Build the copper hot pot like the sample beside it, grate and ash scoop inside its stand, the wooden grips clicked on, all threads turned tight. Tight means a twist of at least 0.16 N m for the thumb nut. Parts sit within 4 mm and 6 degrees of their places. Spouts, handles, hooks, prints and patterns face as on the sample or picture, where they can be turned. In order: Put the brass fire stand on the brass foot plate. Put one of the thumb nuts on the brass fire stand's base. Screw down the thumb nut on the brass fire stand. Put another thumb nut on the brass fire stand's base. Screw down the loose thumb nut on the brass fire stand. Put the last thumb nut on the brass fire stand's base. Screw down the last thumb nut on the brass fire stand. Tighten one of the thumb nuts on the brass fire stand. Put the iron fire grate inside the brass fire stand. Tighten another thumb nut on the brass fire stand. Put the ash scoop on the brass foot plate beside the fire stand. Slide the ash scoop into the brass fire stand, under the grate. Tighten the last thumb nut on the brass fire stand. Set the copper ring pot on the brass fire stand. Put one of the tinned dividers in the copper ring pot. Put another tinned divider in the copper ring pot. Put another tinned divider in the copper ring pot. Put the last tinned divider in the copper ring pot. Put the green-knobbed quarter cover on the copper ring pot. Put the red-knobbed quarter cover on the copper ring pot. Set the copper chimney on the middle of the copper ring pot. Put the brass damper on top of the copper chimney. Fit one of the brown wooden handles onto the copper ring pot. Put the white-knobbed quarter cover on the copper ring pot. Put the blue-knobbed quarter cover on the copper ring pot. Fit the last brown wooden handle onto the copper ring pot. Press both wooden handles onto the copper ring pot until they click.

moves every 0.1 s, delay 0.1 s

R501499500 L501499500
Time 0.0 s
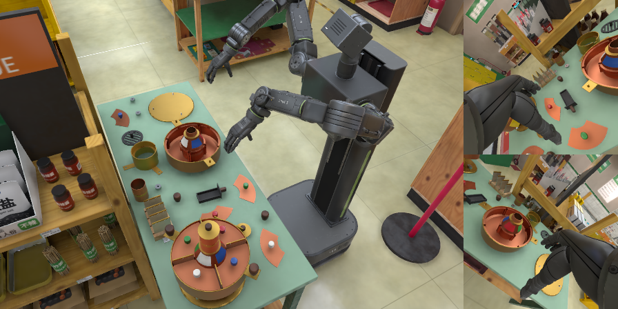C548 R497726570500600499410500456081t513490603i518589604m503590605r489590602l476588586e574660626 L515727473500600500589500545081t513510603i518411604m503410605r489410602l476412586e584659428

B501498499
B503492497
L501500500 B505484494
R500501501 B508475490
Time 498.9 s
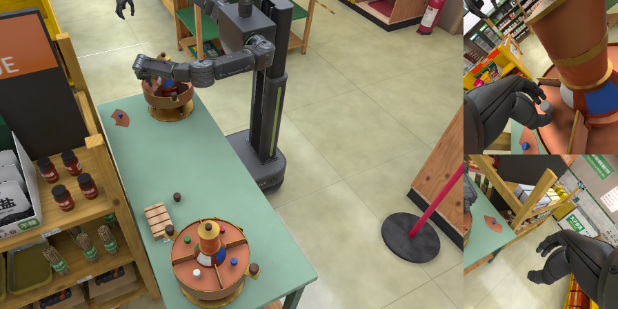C548 R382703666500600499423500437037t513514605i520564606m505564605r491534555l482533550e443693731 L411751596509599509544504410027t512481604i520441605m505441605r492466552l482467547e481697537

Ll500500501
Lr500500502
Ll500500501
Ll500500501
Ll500500501
L502498500l500500502
L502491500
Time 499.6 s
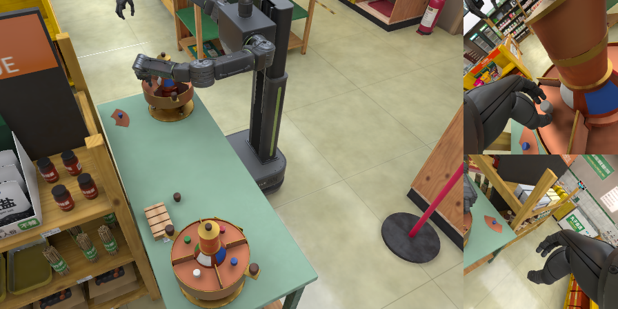C548 R382703666500600499423500437037t513514605i520564606m505564605r491534555l482533550e443693731 L411751596509599509544504410028t512481604i520441605m505441605r492466555l482467549e481697537

L503483497
L507473488499497501500
L514469476499493501500e520477481
L524474459498488501500e535476468
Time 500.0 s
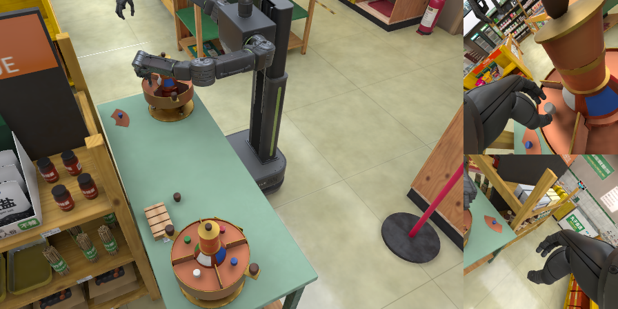C548 R381703666500600499423500437037t513514605i520564606m505564605r491534555l482533550e443693731 L412746595508599509545504411028t512481604i520441605m505441605r492466555l482467550e482695536

L531483446498485501500e546479461
L535493438498483502500e553486459
L537499435498482502500e556489462
L537504434497481501500
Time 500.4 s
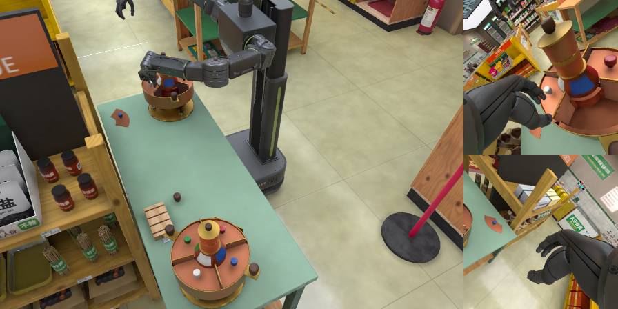C548 R382703666500600499423500437037t513514605i520564606m505564605r491534555l482533550e443693731 L421741578504600508559504419028t512481604i520441605m505441605r492466555l482467550e495688525

L537506434497481501500
L537508435497481500500
L537510435497481500500e555504479
L537511435497481500500e554505483
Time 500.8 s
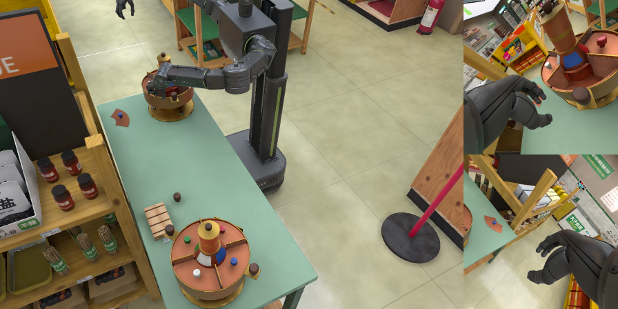C548 R382703666500600499423500437037t513514605i520564606m505564605r491534555l482533550e443693731 L432742556501600506575503434028t512481604i520441605m505441605r492466555l482467550e514687514

L536511435497481500500e552506487
L535512437497482500500
L533512440496483500500
L530513448497485500500
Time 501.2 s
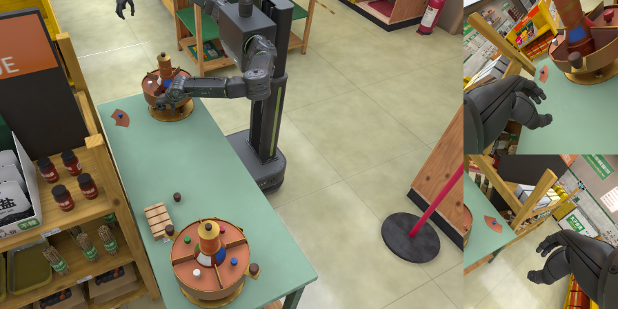C548 R382703666500600499423500437037t513514605i520564606m505564605r491534555l482533550e443693731 L443746535500600503587501451028t512481604i520441605m505441605r492466555l482467550e532689508

L525513456497488500500
L518512469498491500500
L512511480498494499500
L506507490
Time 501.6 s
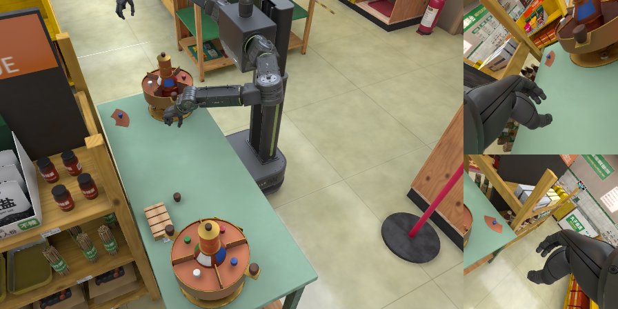C548 R382702666500600499423500437037t513514605i520564606m505564605r491534555l482533550e443693731 L450751522500600500593501463028t512481604i520441605m505441605r492466555l482467550e543693507

hold
hold
L501500500
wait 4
L500500502
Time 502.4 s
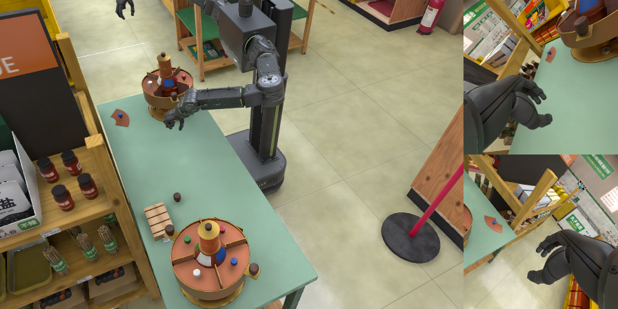C548 R382703666500600500423500437037t513514605i520564606m505564605r491534555l482533550e443693731 L451752520501600499593499464028t512481604i520441605m505441605r492466555l482467550e544694507

hold
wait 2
L501499500
R500500498500499500500
R497504487501494500500
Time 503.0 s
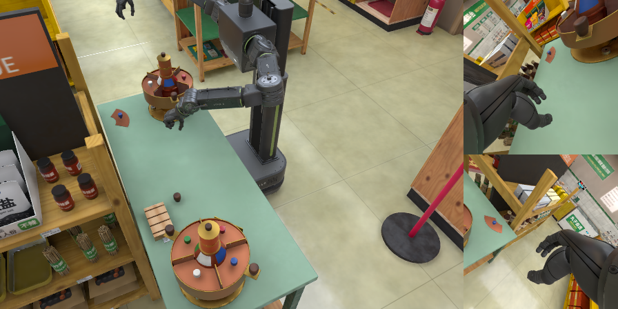C548 R382703666500600500423500437037t513514605i520564606m505564605r491534555l482533550e443693731 L450752520501600499593499464028t512481604i520441605m505441605r492466555l482467550e544694507

R492512469502485500500
R487523445502475500500e474492465
R483535422503466501500e466492449
R482546403502460503500e462493434
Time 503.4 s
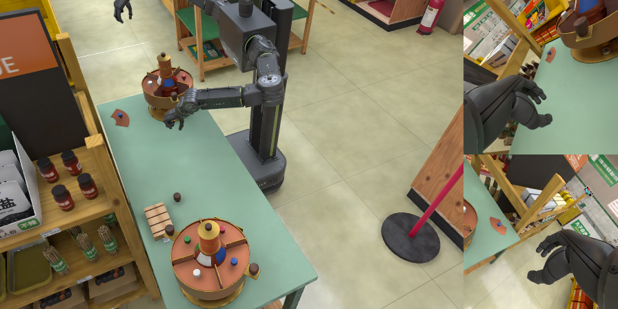C548 R379706658501600501431501427037t513514605i520564606m505564605r491534555l482533550e439692726 L451752520501600499593499464028t512481604i520441605m505441605r492466555l482467550e544694507

R485556389502456507500e461496419
R489563382500456511500e466503411
R494566382499458515500e473508405
R499564389498462518500e483512408
